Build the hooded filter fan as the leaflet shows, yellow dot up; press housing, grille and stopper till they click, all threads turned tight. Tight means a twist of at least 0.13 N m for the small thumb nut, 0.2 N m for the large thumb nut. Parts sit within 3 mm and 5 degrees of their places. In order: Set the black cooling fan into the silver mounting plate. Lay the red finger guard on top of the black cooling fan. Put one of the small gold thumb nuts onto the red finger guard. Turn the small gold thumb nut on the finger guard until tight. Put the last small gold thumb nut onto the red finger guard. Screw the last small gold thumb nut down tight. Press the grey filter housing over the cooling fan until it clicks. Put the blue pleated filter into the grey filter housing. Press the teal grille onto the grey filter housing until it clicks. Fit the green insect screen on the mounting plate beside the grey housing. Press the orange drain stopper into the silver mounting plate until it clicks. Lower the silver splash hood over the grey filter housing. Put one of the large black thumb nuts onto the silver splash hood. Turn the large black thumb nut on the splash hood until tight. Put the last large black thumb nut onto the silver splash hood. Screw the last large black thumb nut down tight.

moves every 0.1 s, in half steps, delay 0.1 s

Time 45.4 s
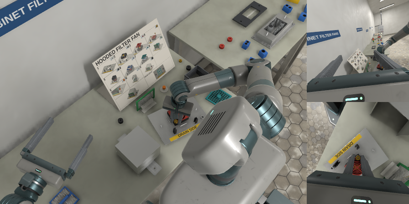C558 R524808412500600500403500525024e607735431 L433698350539507592591509461128e417749225

R501498498499346502500
R501498498499346502500
R501498498500352500500
R503498499500392500500
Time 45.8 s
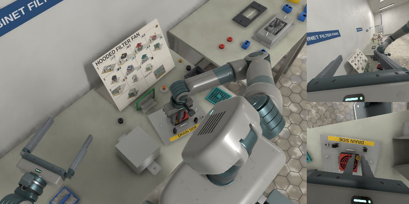C558 R524808412500600500416500445024e605729435 L433698350539507592591509461128e417749225

R501498498500436500500
hold
hold
hold
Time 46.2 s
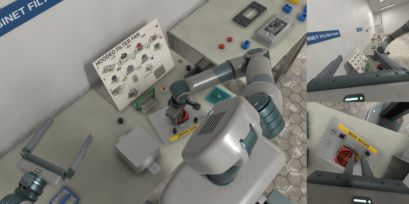C558 R524808412500600500442500419024e604726437 L433698350539507592591509461128e417749225

hold
R501500498500546500490
R501500498500594500500
R503500499500634500500
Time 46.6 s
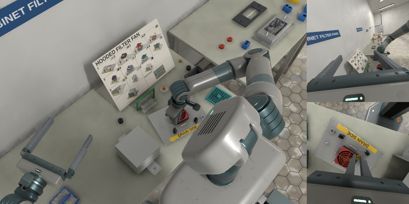C558 R524808412500600500440500420016e604726437 L433698350539507592591509461128e417749225

R503500499500648500500
R503500499500652500496
R503500499500654500500
R503500499500656500500
